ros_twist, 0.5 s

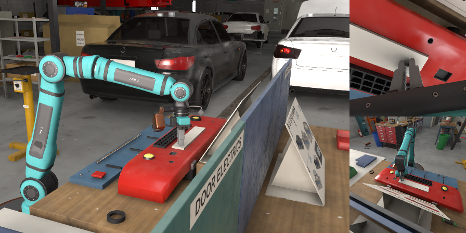R 717 188 85, 0 0 -100, 67 -74 0, 8. Camera 1330 -1112 619, -43 86 -28, 89 45 2

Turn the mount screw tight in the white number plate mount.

twist: {linear: {x: 0.000, y: 0.001, z: -0.001}, angular: {x: 0.00, y: 0.00, z: 0.07}}
gripper: {position: 0.023}
